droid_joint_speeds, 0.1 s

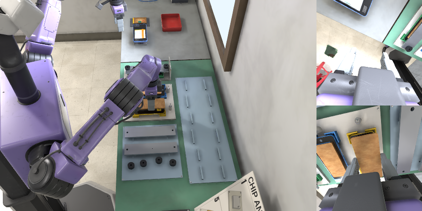R joints 119 -20 47 68 -17 -72 97, 473 127 897, -1 0 -100, -28 -96 1, 55. L joints 152 31 -28 78 9 -73 -15, 460 588 1002, 0 0 -100, -2 -100 0, 63. Torso joints 725. Base. Camera 213 -705 1879, 22 62 -76, 94 -34 0

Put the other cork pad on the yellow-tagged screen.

[-0.26, 0.04, 0.13, -0.06, -0.35, -0.03, 0.17, 0.46, 0.02, -0.01, -0.01, 0.01, 0.00, -0.01, 0.00, 0.33, -0.005, 0.000, 0.000, 0.00]
